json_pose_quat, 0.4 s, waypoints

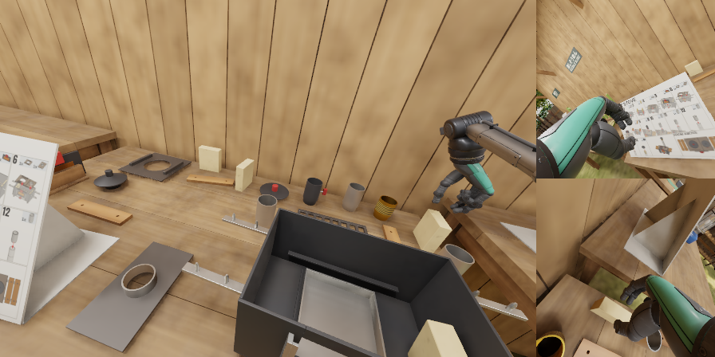R 561 -671 149, 9 14 -99, -57 -80 -16, 36, tips 15 21 125, 24 72 125, 6 72 125, -10 40 66, -21 39 60. L 479 434 322, 48 -1 -88, -88 0 -48, 20, tips 15 -30 124, 24 -64 125, 6 -65 125, -10 -41 66, -21 -39 60. Base. Head -17 6. Camera 285 -27 416, 82 -30 -49, -27 -95 13
{"right": {"position": [0.561, -0.671, 0.149], "rotation": [0.079, -0.950, 0.303, -0.021], "gripper": 0.036, "thumb": [0.015, 0.021, 0.125], "index": [0.024, 0.072, 0.125], "middle": [0.006, 0.072, 0.125], "ring": [-0.010, 0.040, 0.066], "little": [-0.021, 0.039, 0.060]}, "left": {"position": [0.479, 0.434, 0.322], "rotation": [0.170, -0.684, 0.687, -0.177], "gripper": 0.020, "thumb": [0.015, -0.030, 0.124], "index": [0.024, -0.064, 0.125], "middle": [0.006, -0.065, 0.125], "ring": [-0.010, -0.041, 0.066], "little": [-0.021, -0.039, 0.060]}, "base": [0.000, 0.000, 0.000], "head": [-0.301, 0.099]}

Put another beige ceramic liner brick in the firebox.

{"right": {"position": [0.566, -0.675, 0.094], "rotation": [0.079, -0.951, 0.298, -0.024], "gripper": 0.045, "thumb": [0.015, 0.016, 0.125], "index": [0.024, 0.077, 0.125], "middle": [0.006, 0.077, 0.125], "ring": [-0.010, 0.040, 0.065], "little": [-0.021, 0.039, 0.059]}, "left": {"middle": [0.006, -0.064, 0.125]}}
